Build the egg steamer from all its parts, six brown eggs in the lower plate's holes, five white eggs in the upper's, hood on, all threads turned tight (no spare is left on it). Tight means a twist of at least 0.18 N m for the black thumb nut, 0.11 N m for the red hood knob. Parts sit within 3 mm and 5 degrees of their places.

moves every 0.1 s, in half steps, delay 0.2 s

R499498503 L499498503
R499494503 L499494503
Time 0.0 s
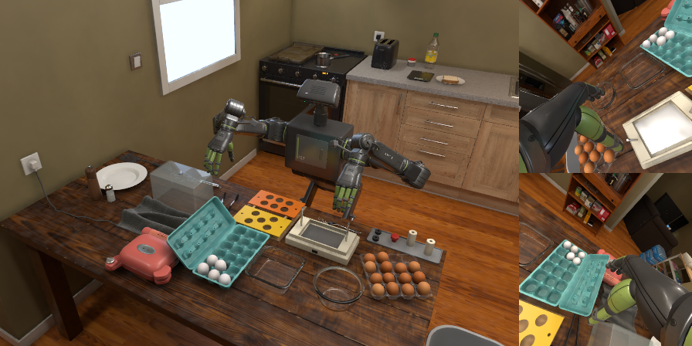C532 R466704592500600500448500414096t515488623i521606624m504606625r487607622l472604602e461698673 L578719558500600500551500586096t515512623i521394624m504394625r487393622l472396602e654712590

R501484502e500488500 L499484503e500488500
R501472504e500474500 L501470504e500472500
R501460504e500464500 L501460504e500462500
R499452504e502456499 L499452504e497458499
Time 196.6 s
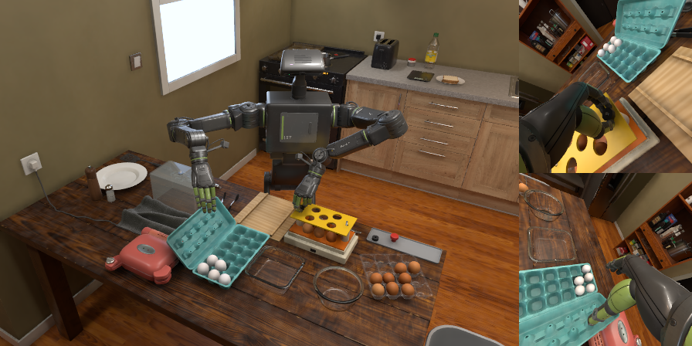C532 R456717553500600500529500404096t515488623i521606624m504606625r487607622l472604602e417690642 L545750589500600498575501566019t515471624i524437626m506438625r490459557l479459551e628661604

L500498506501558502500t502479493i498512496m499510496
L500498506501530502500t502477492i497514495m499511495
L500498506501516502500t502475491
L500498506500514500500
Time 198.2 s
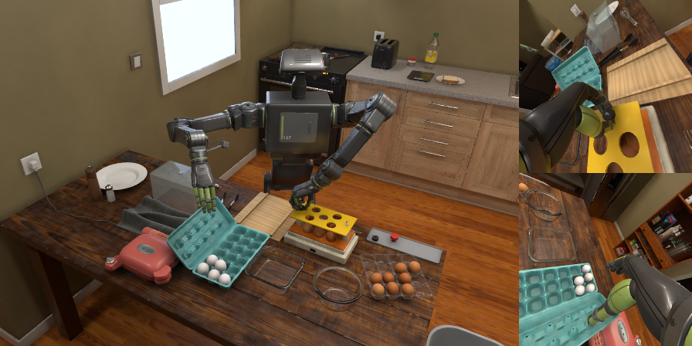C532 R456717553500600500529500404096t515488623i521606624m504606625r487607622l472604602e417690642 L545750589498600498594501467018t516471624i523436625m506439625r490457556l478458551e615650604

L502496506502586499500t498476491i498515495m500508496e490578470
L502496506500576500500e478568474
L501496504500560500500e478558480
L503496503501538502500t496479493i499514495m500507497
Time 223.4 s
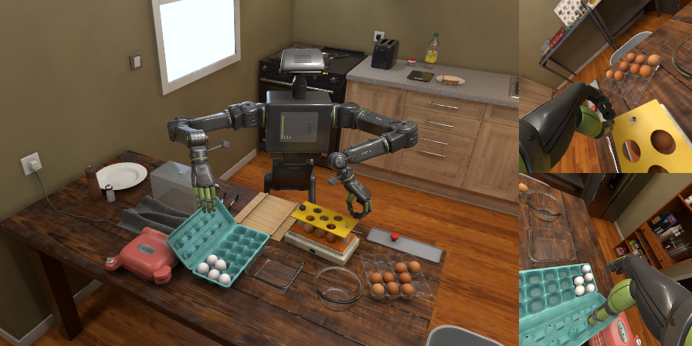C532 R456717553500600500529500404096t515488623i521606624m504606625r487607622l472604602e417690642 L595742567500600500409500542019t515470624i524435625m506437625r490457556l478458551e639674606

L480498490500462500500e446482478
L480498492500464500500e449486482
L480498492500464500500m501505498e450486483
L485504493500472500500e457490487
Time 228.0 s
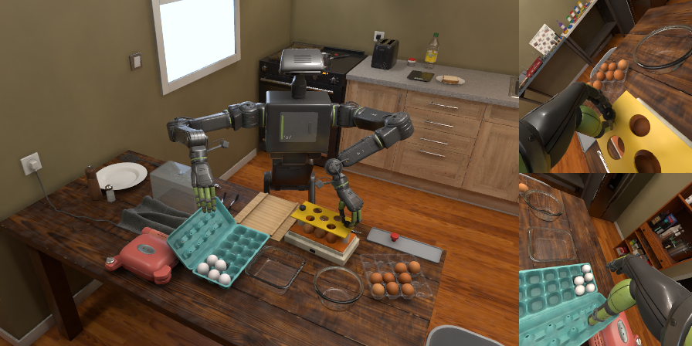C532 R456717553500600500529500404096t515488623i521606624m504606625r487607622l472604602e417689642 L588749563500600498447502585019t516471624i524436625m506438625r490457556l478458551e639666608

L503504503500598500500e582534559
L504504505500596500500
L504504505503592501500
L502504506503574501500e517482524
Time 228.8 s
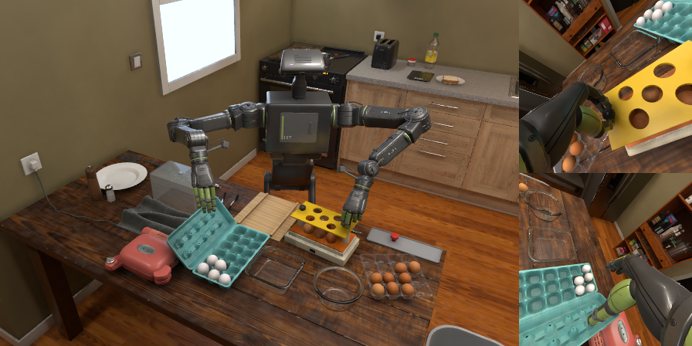C532 R456717553500600500529500404096t515488623i521606624m504606625r487607622l472604602e417690642 L588749562498600499559502581019t515470624i524435626m506436625r490457556l478458551e658667623

L501504504502544499500e510540499
L501504504503546501500e517564500
L501504504503548501500e512566498
L499504504501552502500e504566494
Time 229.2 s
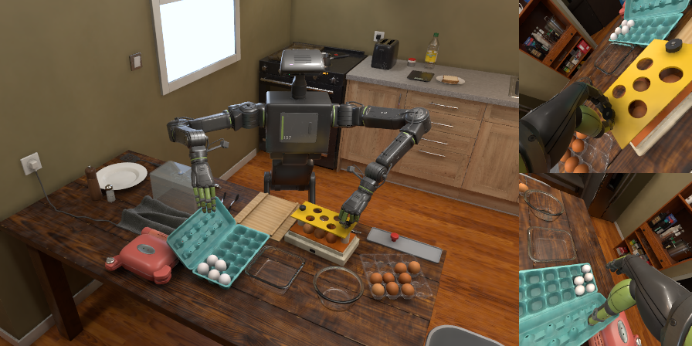C532 R456717553500600500529500404096t515488623i521606624m504606625r487607622l472604602e417690642 L588749562498600500581502558019t515470624i524435625m506436625r490457556l478458551e660673623

L499502504500566500500e492574482
L499502504502582499500
L499504504502592499500
L498502505502596499500
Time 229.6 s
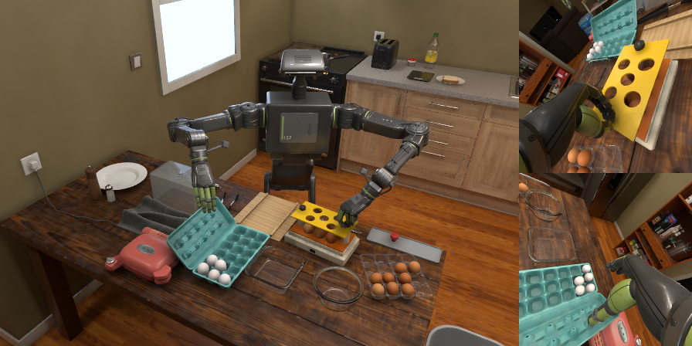C532 R456717553500600500529500404096t515488623i521606624m504606625r487607622l472604602e417690642 L588749562499600500600501505019t515470624i524435625m506437625r490457556l478458551e658686620

L498502507503598501500
L498502507503598501500e418510441
L498502507502600499500
L498502507500596500500e410490449
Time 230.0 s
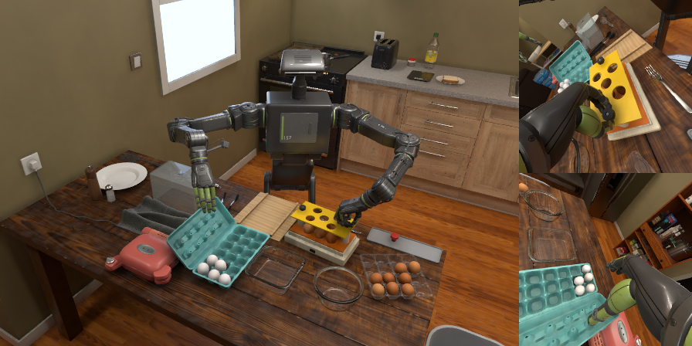C532 R456717553500600500529500404096t515488623i521606624m504606625r487607622l472604602e417690642 L588749562499600501584502446019t514471624i523436625m506437625r490457556l478458551e644690608

L500502506502582499500
L500500506501564497500t503482495m501501500
L500500506502536499500
L502500506500514500500
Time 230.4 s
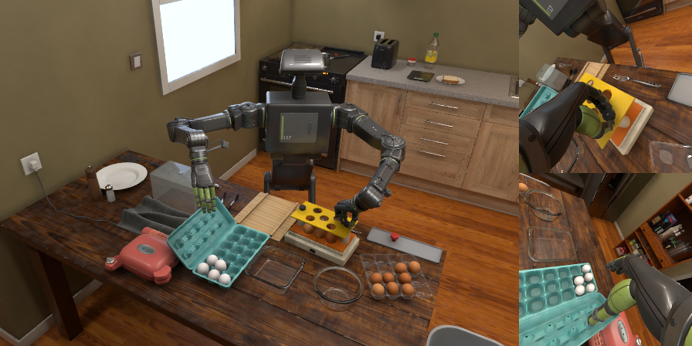C532 R456717553500600500529500404096t515488623i521606624m504606625r487607622l472604602e417690642 L587749562500600502539502408019t515472624i523437625m506438624r490457556l478458551e629689600

hold
hold
L502502506502498499500t502486496i499507498
L502502506502496499500t501494499i500503499m500501500
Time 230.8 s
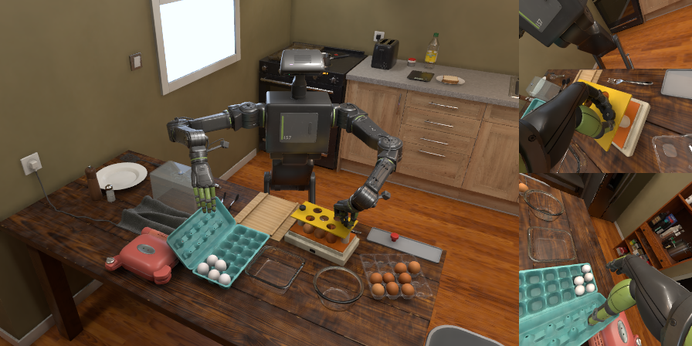C532 R456717553500600500529500404096t515488623i521606624m504606625r487607622l472604602e417690642 L587749562500600502533501406019t515472624i523437625m506438625r490457556l478458551e628689599

L502502506500496500500t500501500i500499500m500499500
L502500506500492500500t500503500i500497500m500497500
L503500503500470500500t500504500i500495500m500495500
L502498499500444500500e541500520
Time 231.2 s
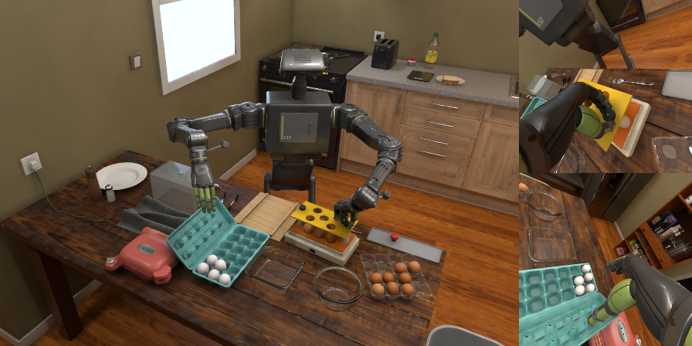C532 R456717553500600500529500404096t515488623i521606624m504606625r487607622l472604602e417690642 L587750562500600502536502407023t514475625i524436625m507437625r490457556l478458551e628689600

L503496501498416501500
L503496501498394501500t501500500m500498500r500502502l500501501e588496548
L503498503501386502500t500499500i500499500m500498500r500502506l501502505
L503496503501386502500r500500505l501503505e585486564
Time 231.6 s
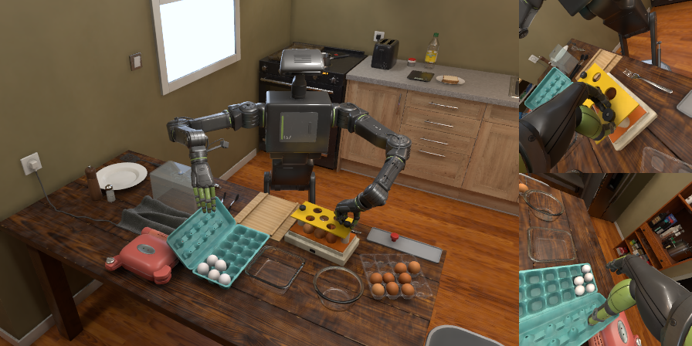C532 R456717553500600500529500404096t515488623i521606624m504606625r487607622l472604602e417689642 L587750562500600501582500442029t515477625i524432625m507433625r490458556l478458551e642689607

L501494502498394501500r500501503l501501504
L501496502498402501500r500500502l500500503
L498496501499414503500r500500502l500500503e537472540
L499498503499432503500r500500502l500500502e519460523
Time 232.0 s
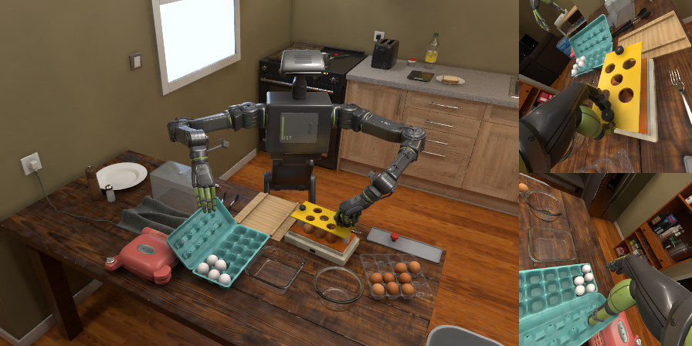C532 R456717553500600500529500404096t515488623i521606624m504606625r487607622l472604602e417690642 L588750562500600500598500518030t515476625i524431625m507431625r490459562l478460556e658685620

L501498502500442500500r500500502
L503500501500444500500r500500502l501500501
L501496502500444500500r500500502e491458499
L501498504500446500500
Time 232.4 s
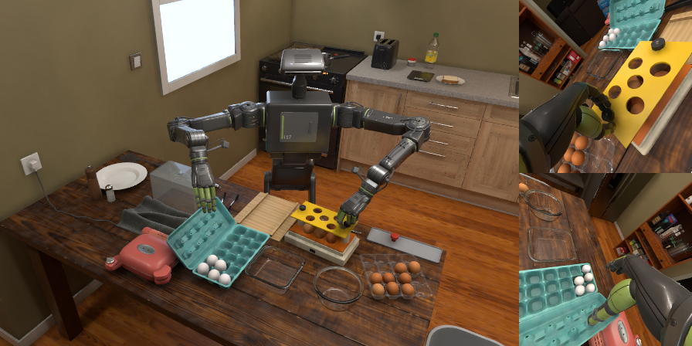C532 R456717553500600500529500404096t515488623i521606624m504606625r487607622l472604602e417689642 L588750562499600500577501564030t515476625i524431625m507431625r490459564l478460559e661677624

L501498502500446500500l500501501
L501498502500446500500
L502498499500442500500
L502498499500428500500
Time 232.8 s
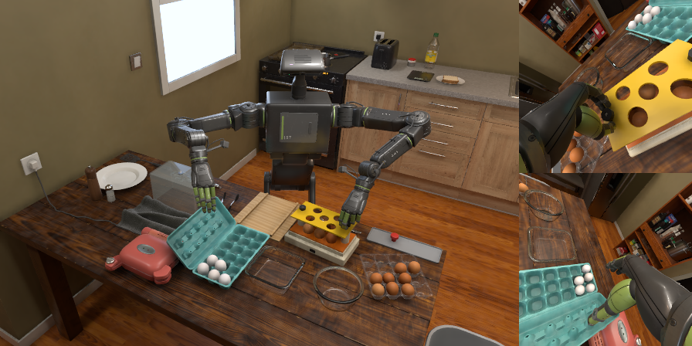C532 R456717553500600500529500404096t515488623i521606624m504606625r487607622l472604602e417690642 L587750562499600499550501586030t515476625i524431625m507431625r490459565l478461560e660674623

L501496502498412501500e465508461
L501496502498400501500
L500496500500392500500e429502436
L503498501502384499500
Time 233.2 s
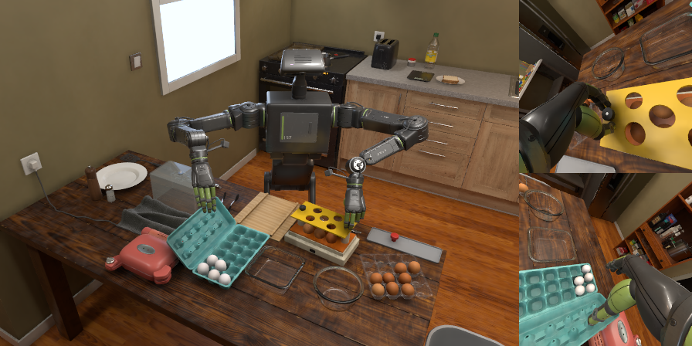C532 R456717553500600500529500404096t515488623i521606624m504606625r487607622l472604602e417690642 L588749562499600498491501600030t515476625i524431625m507431625r490459565l478461560e653676616

L503496503501384497500e406510437
L501498504501384497500
L501498504502384499500e415510457
L502498506502396499500e421484468
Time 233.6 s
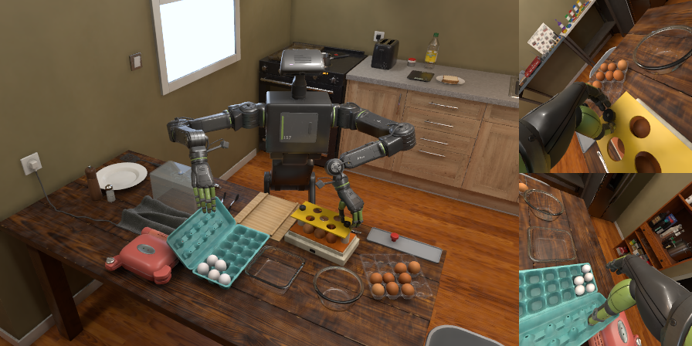C532 R456717553500600500529500404096t515488623i521606624m504606625r487607622l472604602e417690642 L588749562501600498419502559030t515476625i524431625m507431625r490459565l478461560e636679603

L502496506500418500500e436466480
L501496504500448500500e458476489
hold
L503498503500496500500
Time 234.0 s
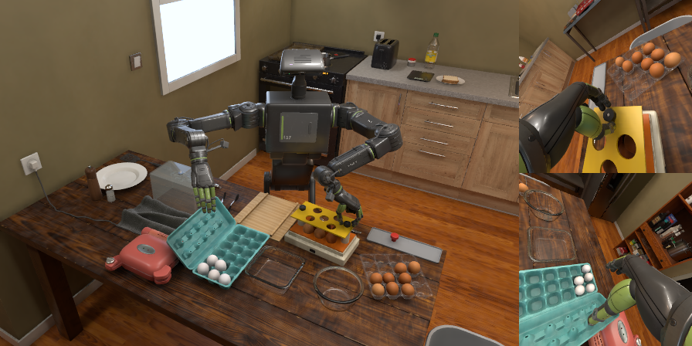C532 R456717553500600500529500404096t515488623i521606624m504606625r487607622l472604602e417690642 L588749563501600499400501501030t515476625i524431625m507431625r490459565l478461560e623674598

hold
Lt500498500
L500500500500502500500t500494500i500504501m500504501
L500500500500504500500
